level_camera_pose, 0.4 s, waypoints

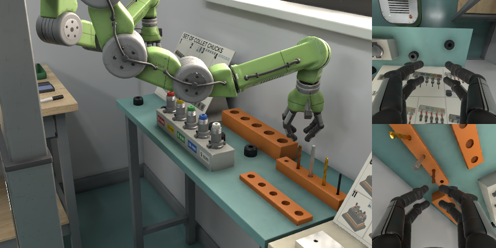R 318 515 1139, 3 97 26, -99 0 12, 19, tips 18 -18 147, 18 18 147, -18 17 147, -18 -17 146. L -142 467 1719, 1 100 0, -45 0 89, 42, tips 18 29 146, 18 -29 147, -18 -29 146, -18 29 146. Base. Camera 655, 0 39 92, 100 1 0
R579629535503597526401500512019t500500500i500500500m500500500r500500500 L465617680501600500455500589042t500500500i500500500m500500500r500500500 B500500500

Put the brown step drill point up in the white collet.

R579638535503597526401500512020 Lm500501500
